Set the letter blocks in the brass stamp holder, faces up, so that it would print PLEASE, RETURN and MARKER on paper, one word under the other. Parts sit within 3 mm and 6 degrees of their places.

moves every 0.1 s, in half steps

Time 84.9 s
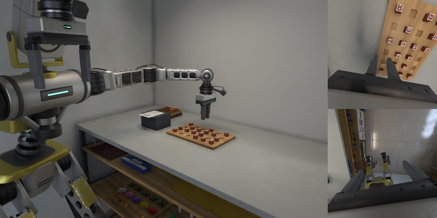C514 R445518371500600500456500410110e388478330 L550583520500600500430500429025e481528531

L535516445
L522520464
L512518479500502500500
L505514490
L501508497
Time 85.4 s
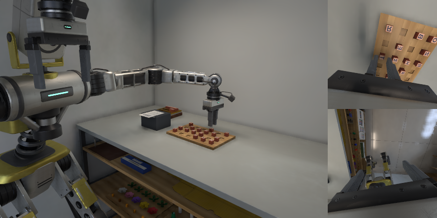C514 R445518371500600500456500410110e388479331 L557588508500600500429500429025e487529523

L500506500
hold
hold
hold
L500512500
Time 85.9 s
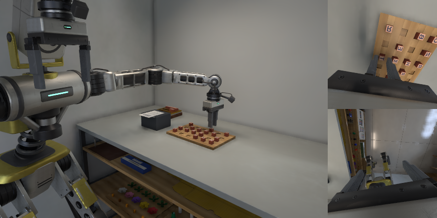C514 R445518371500600500456500410110e388479331 L557589508500600500429500429025e487529523

L501522502
L501526502500498500500
L500522500
hold
L500504500
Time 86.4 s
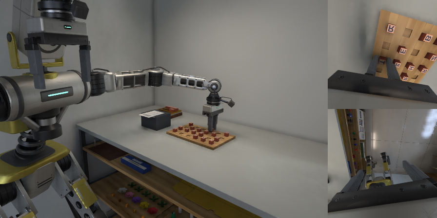C514 R445518371500600500456500410110e388479331 L557594508500600500430500429025e487531523

hold
hold
L500500500500500500475
hold
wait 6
L500488500
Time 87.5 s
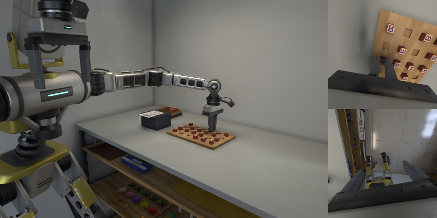C514 R445518371500600500456500410110e388479331 L557594508500600500430500429015e487531523

L500468500
L497454505500494500500
L490452514500484500500
L482458529500470500500
L472468545500452500500
